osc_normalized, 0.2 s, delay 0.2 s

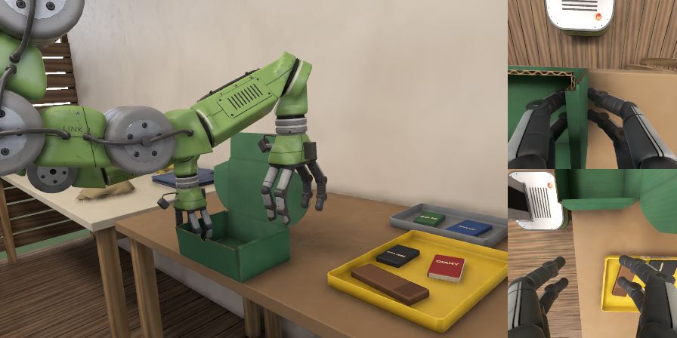R 482 -242 171, 0 -1 -100, 100 2 0, 78, tips 18 -47 147, 18 47 147, -18 48 146, -18 -47 147. L 463 120 20, 0 -3 -100, -2 100 -3, 3, tips 18 -3 143, 18 -21 144, -18 -21 144, -18 -3 143. Base. Camera -61 -761 406, 64 75 -20, 75 -66 -7

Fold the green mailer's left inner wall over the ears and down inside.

[-0.013, 0.007, 0.010, 0.000, 0.000, 0.000, -0.24, 0.000, 0.000, 0.000, 0.000, 0.000, 0.000, 0.000, 0.000, 0.000, 0.000, 0.000, 0.000, -0.013, 0.005, 0.007, 0.000, 0.000, 0.000, 1.00, 0.000, 0.000, 0.000, 0.000, 0.000, 0.000, 0.000, 0.000, 0.000, 0.000, 0.000, 0.000, 0.025, -0.010, 0.001]
